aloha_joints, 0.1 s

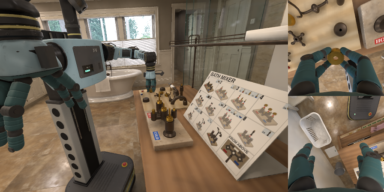R joints -36 85 63 116 -82 115 113, 345 -428 304, 0 0 -100, 0 100 0, 112, tips 19 -66 131, 19 66 131, -19 66 131, -19 -66 131. L joints 68 75 -77 130 81 -88 147, 364 264 129, 0 0 -100, 4 -100 0, 19, tips 19 17 130, 19 -18 131, -19 -18 131, -19 17 130. Torso joints 649. Base. Camera 586 -578 416, -30 89 -36, 95 29 -7
[1.193, 1.309, -1.342, 2.265, 1.409, -1.529, 2.560, 0.17, 0.019, 0.017, 0.130, 0.019, -0.018, 0.131, -0.019, -0.018, 0.131, -0.019, 0.017, 0.130, -0.636, 1.486, 1.097, 2.016, -1.428, 2.014, 1.981, 1.00, 0.019, -0.066, 0.131, 0.019, 0.066, 0.131, -0.019, 0.066, 0.131, -0.019, -0.066, 0.131, 0.649, 0.000, 0.000, 0.000]

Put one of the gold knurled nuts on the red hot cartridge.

[1.283, 1.022, -1.310, 2.123, 1.452, -1.662, 2.653, 0.04, 0.018, 0.008, 0.126, 0.019, -0.003, 0.125, -0.019, -0.001, 0.124, -0.019, 0.002, 0.124, -0.636, 1.484, 1.097, 2.016, -1.428, 2.014, 1.980, 1.00, 0.019, -0.066, 0.131, 0.019, 0.066, 0.131, -0.019, 0.066, 0.131, -0.019, -0.066, 0.131, 0.649, 0.000, 0.000, 0.000]
